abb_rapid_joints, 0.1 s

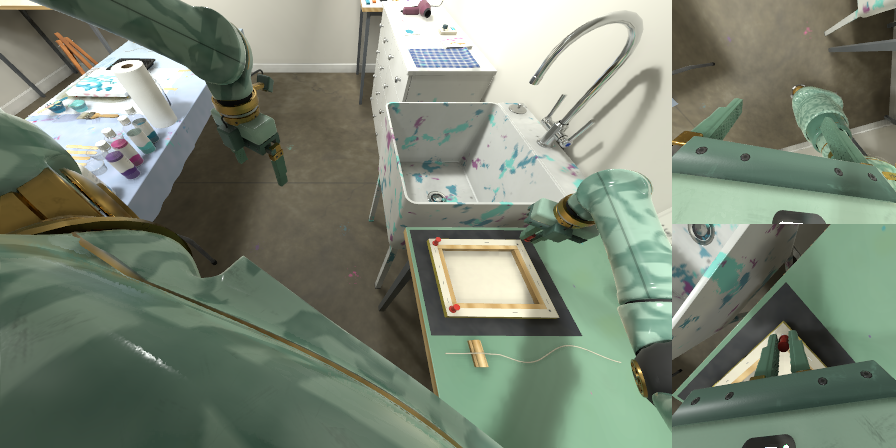R joints 62 13 -41 51 69 -103 49, 640 -208 60, 17 0 -98, 6 -100 1, 15. L joints -2 124 -7 132 126 -67 55, 326 378 226, 0 0 -100, 0 -100 0, 110. Torso joints 357. Base. Head 35 57. Camera 118 40 560, 45 31 -84, 57 -82 0
T_ROB_R: MoveAbsJ [62.2,13.2,-40.9,51.2,68.7,-103.2,49.4], vmax, fine, tool0;
T_ROB_R: g_MoveTo 14.6;
T_ROB_L: MoveAbsJ [-1.9,124.3,-6.9,131.6,126.1,-66.7,54.9], vmax, fine, tool0;
T_ROB_L: g_MoveTo 110.0;
Set_torso [356.8];
Set_base [0.0,0.0,0.0];
Set_head [34.5,56.7];

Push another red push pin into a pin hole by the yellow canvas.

T_ROB_R: MoveAbsJ [62.3,12.6,-41.1,50.0,67.8,-101.5,48.5], vmax, fine, tool0;
T_ROB_R: g_MoveTo 0.0;
T_ROB_L: MoveAbsJ [-1.9,124.2,-6.9,131.6,126.1,-66.8,54.9], vmax, fine, tool0;
